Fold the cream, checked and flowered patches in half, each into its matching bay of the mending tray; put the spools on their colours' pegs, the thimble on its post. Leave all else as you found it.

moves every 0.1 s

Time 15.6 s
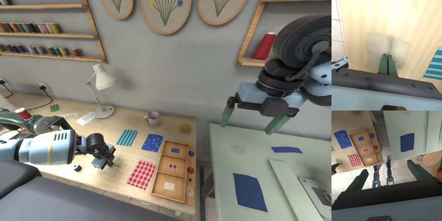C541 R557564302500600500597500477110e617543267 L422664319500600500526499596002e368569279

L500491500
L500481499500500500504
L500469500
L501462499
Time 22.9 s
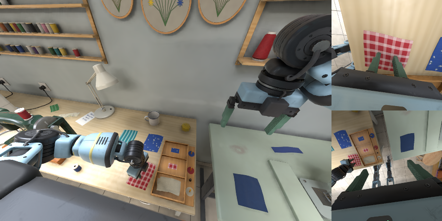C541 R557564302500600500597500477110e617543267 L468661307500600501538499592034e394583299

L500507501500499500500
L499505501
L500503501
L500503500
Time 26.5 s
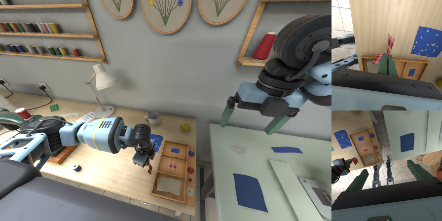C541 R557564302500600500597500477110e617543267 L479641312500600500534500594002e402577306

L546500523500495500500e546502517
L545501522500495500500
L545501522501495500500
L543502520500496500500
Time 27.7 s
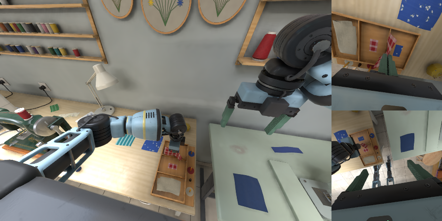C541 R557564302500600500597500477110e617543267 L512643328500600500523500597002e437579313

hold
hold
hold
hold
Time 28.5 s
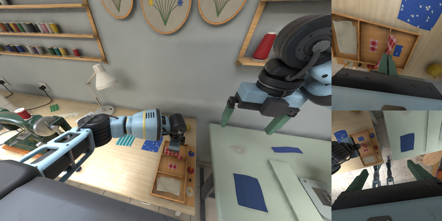C541 R557564302500600500597500477110e617543267 L512643328500600500523500597002e437579313

hold
L500508496500499500500
L499516491
L498519486
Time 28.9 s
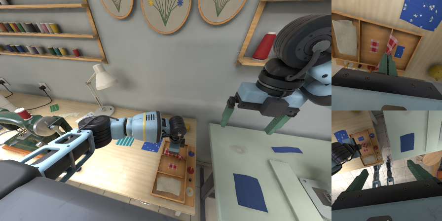C541 R557564302500600500597500477110e617543267 L512647326500600500522500598002e436581312

L496518483500499500500
L496518482
L496518482
L496516481
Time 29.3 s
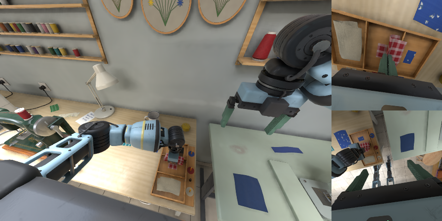C541 R557564302500600500597500477110e617543267 L510655319500600500521500598002e435586310

L496515480
L496513482
L496512484500500500514
L498506491
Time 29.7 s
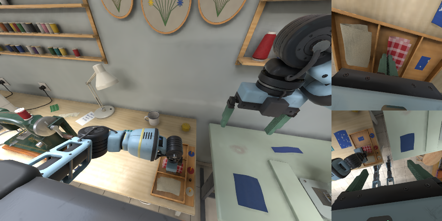C541 R557564302500600500597500477110e617543267 L508661311500600500521500598010e433590308

hold
hold
hold
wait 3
L500491500
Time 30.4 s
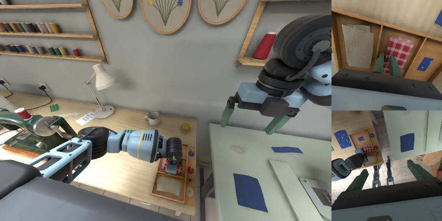C541 R557564302500600500597500477110e617543267 L508661310500600500521500598016e432590308

L500480500
L500471500
L499466502
L493468511499501500500
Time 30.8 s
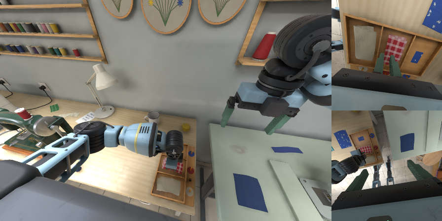C541 R557564302500600500597500477110e617543267 L508647311500600500521500598016e431585310

L486474522499502500503
L478486532500502500500
L474496539500502500507
L473500542500503500500
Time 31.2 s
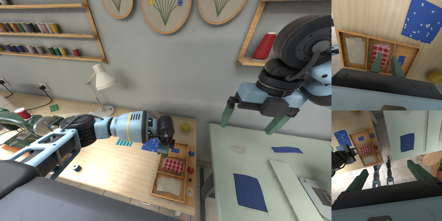C541 R557564302500600500597500477110e617543267 L498642326500600500525500597026e423579312

L473500542500503500507
L473502542500502500500
L472506542500502500500
L473514539500503500500
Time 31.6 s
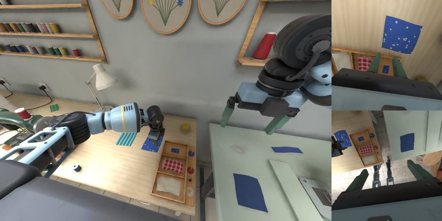C541 R557564302500600500597500477110e617543267 L486644345500600500528500596033e417576312

L475521536500503500500
L482527526
L489530517500501500500
L494527508
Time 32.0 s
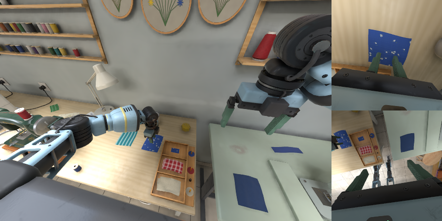C541 R557564302500600500597500477110e617543267 L479656355500600499531501595033e419579311

L498521503
L500512500
hold
hold
hold
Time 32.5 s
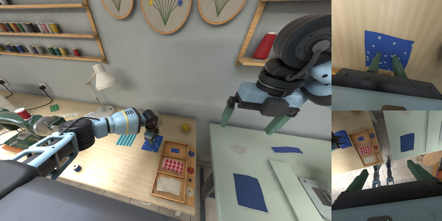C541 R557564302500600500597500477110e617543267 L479660355500600499531501595033e421582310

L501502501
L501505503
L501506502
L500505501500499500500
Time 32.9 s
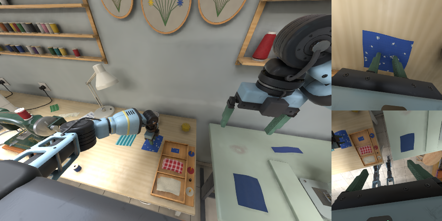C541 R557564302500600500597500477110e617543267 L479662356500600499531501595033e422583310

L500505500
L500504500
L500504500
L500503500
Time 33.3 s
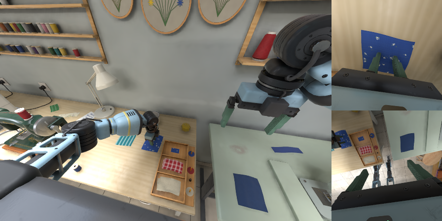C541 R557564302500600500597500477110e617543267 L479664356500600499530501595033e423583310

L499504500
hold
hold
L499504500500500500495
hold
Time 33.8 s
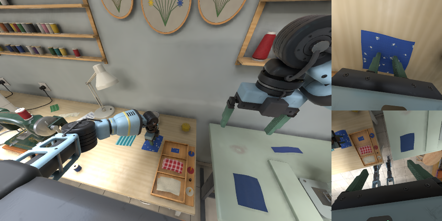C541 R557564302500600500597500477110e617543267 L479664357501600500530500595029e422584310

L499503500500500501495
hold
L499503499499500500495
hold
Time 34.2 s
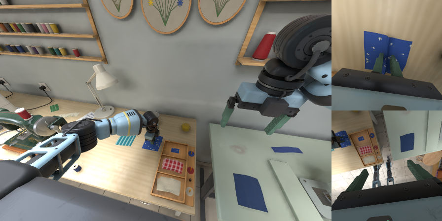C541 R557564302500600500597500477110e617543267 L479664356500600500530500595019e422583310

L499503500500500500495
hold
L499504499500500501495
hold
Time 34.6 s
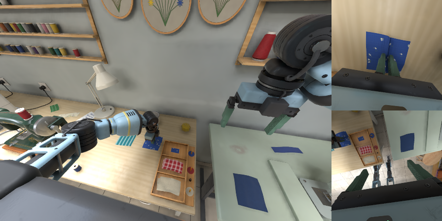C541 R557564302500600500597500477110e617543267 L479664357500600500530500595009e422584310

L499503499499500500497
hold
L499504500500500500497
hold
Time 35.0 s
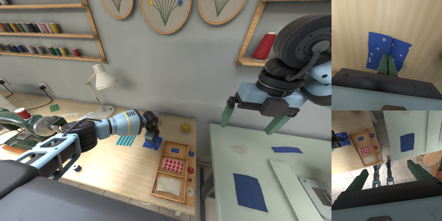C541 R557564302500600500597500477110e617543267 L479664357501600500530500595002e422584310

L499503499
hold
hold
L499503499500500501504
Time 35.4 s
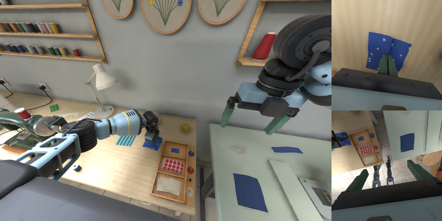C541 R557564302500600500597500477110e617543267 L479664356501600500530500595002e422583310

hold
hold
L499503499499500500500
hold
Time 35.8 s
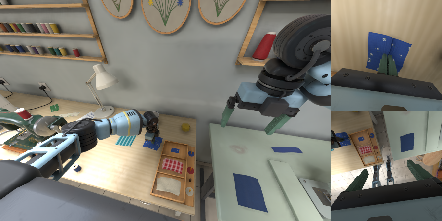C541 R557564302500600500597500477110e617543267 L479664356500600500530500595002e422583310

hold
L500492500
L499482500
L500470500
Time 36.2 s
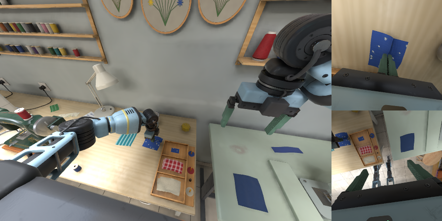C541 R557564302500600500597500477110e617543267 L479658356500600499530500595002e421582310

L501463499
L506460499
L515463499500499500500
L531477498500498500500
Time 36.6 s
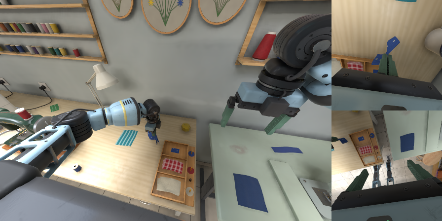C541 R557564302500600500597500477110e617543267 L484642356500600500529500596002e419575313

L545491496500497500500
L550499495500496501500
L550501495500497501500
L548502495500497500500
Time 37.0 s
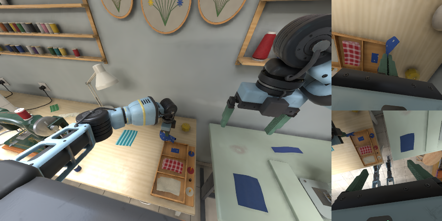C541 R557564302500600500597500477110e617543267 L506641353499600499525501597002e437574314

L544502496501497500500
L530504498501498500500
L518507499
L507506499
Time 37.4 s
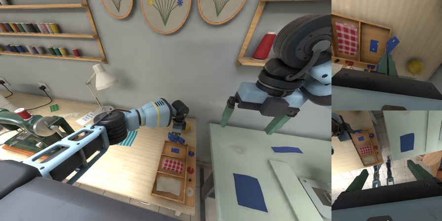C541 R557564302500600500597500477110e617543267 L517643352499600500522500597002e452575313

hold
L500500500
hold
hold
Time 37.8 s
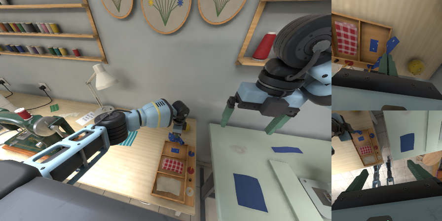C541 R557564302500600500597500477110e617543267 L517643352499600500522500597002e453575313

hold
hold
hold
hold
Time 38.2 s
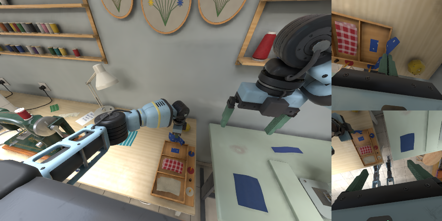C541 R557564302500600500597500477110e617543267 L517643352499600500522500597002e453575313

hold
hold
hold
hold
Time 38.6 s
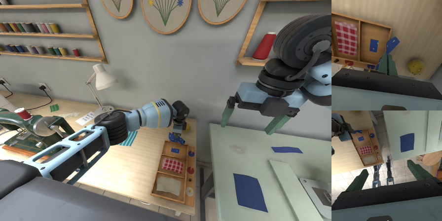C541 R557564302500600500597500477110e617543267 L517643352499600500522500597002e453575313

L500501499
L500508496500499499500
L499516492
L498519487
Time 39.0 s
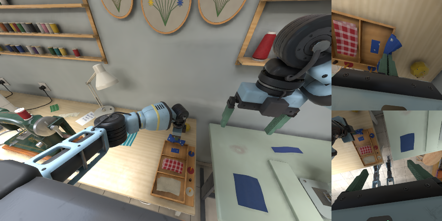C541 R557564302500600500597500477110e617543267 L517648350500600500522500598002e452577312

L497518484
L496518482
L496518481
L496517481
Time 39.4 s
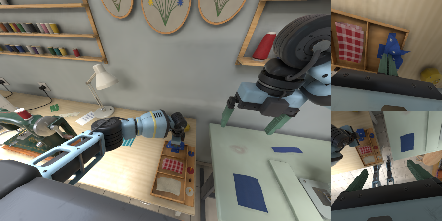C541 R557564302500600500597500477110e617543267 L516656342500600500521500598002e447582311

L496516480
L496513482
L496511484500500500514
L498506491
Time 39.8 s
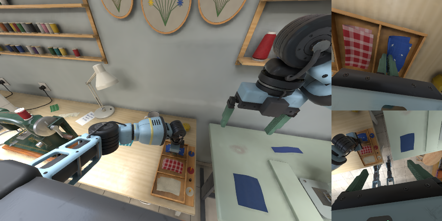C541 R557564302500600500597500477110e617543267 L514661334500600500521500598012e443586310

hold
hold
hold
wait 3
L500490500
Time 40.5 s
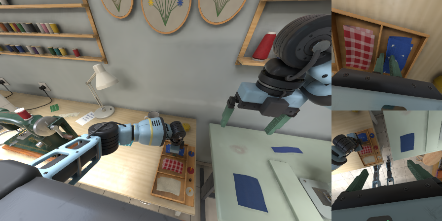C541 R557564302500600500597500477110e617543267 L514661334500600500521500598016e443586309

L500479500
L499469500
L497465499500500500503
L484468497500502501500
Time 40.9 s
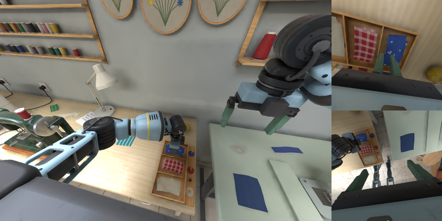C541 R557564302500600500597500477110e617543267 L513649334500600500522500598019e440581312

L469477494501505502503
L457488492501507502500
L451496491501509502503
L448500490501509503500
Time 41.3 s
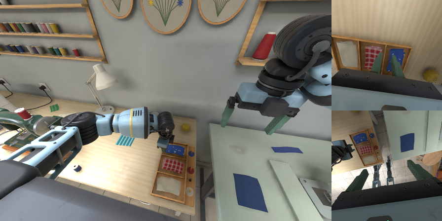C541 R557564302500600500597500477110e617543267 L496643331498600503532498595025e422576313

L448500489501509503504
L448500489501509503500
L448500490501508503503
L448500490501508503500
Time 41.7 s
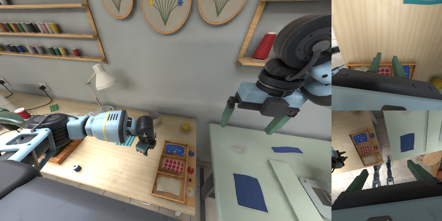C541 R557564302500600500597500477110e617543267 L473642326494600506544498590032e401573307

L449500490501509503504
L448500490501509503500
L449500490502509503503
L448500490502509503500
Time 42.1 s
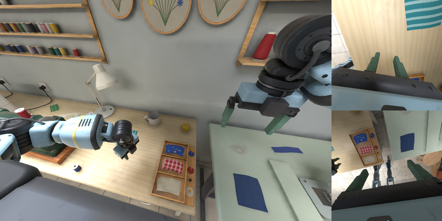C541 R557564302500600500597500477110e617543267 L450642322491599509556497583039e382569296

L449500490501508503504
L448500490501508503500
L448500490501509502503
L448500490502509502500
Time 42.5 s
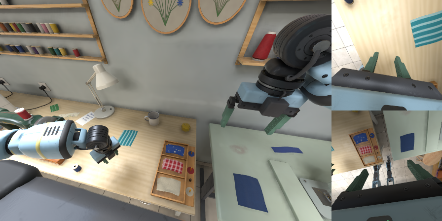C541 R557564302500600500597500477110e617543267 L427642318489599513567498574046e367562279

L449500490502509503504
L449500490501509503500
L449499490501508503503
L448499490502508503500
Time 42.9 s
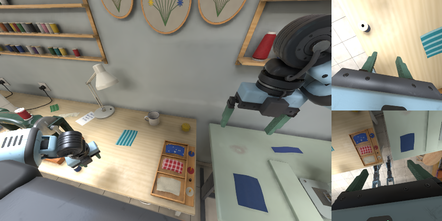C541 R557564302500600500597500477110e617543267 L404642314487598517576498565053e357554261

L448500490502509503503
L453503492501508503500e492486467
L459507494501507502500
L474512499501504501500
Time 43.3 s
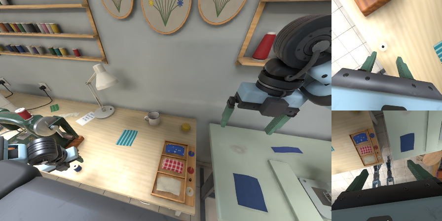C541 R557564302500600500597500477110e617543267 L384644311486597522584500555056e353547247

L489516501
L498511502
L500504501
hold
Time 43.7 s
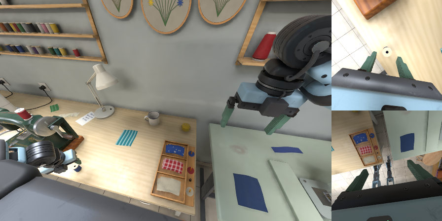C541 R557564302500600500597500477110e617543267 L381649311486597522584500554056e354548248

hold
L499506502500500500497
L498513504500500500495
L497517505
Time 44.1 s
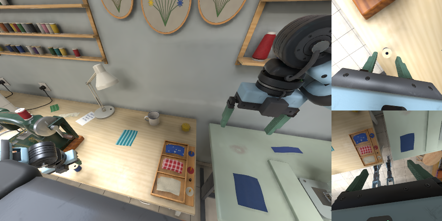C541 R557564302500600500597500477110e617543267 L380651312486597522584500554051e354549250

L498518505500500500495
L498516504
L498513503
L499508502
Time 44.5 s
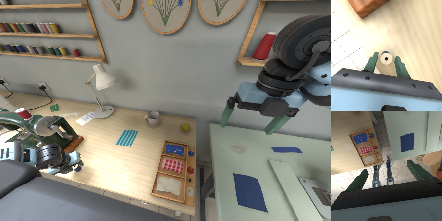C541 R557564302500600500597500477110e617543267 L379658314486597522584500554046e355552255

hold
hold
hold
L500500499500500500495
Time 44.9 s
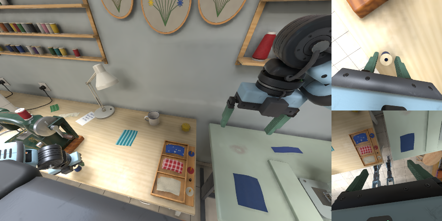C541 R557564302500600500597500477110e617543267 L379659314486597522584500554043e355552256

hold
L500500500500500500495
hold
L500499500500500500495
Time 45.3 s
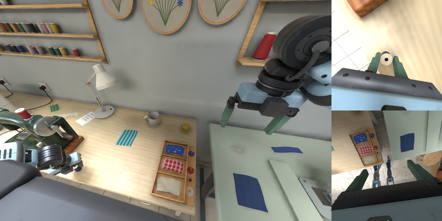C541 R557564302500600500597500477110e617543267 L379659314486597522584500554031e355552255

hold
L500500500500500500495
hold
L500500500500500500495
hold
L499500500500500500495
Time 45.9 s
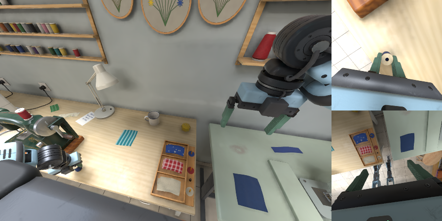C541 R557564302500600500597500477110e617543267 L379659314486597522584500554028e355552255

hold
hold
hold
L502491498
L505481497
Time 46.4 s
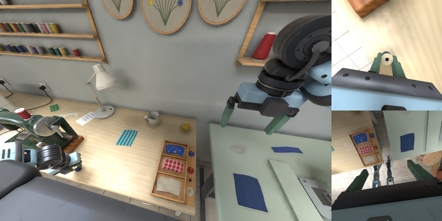C541 R557564302500600500597500477110e617543267 L379657313486597522584500554028e355551254

L516473499
L527470501
L536471504
L542476506
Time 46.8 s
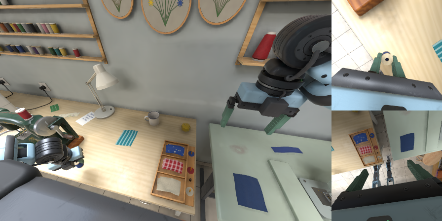C541 R557564302500600500597500477110e617543267 L390645314486597522584500554028e354550253

L547483508
L548490508
L550496508
L551500508e518517542
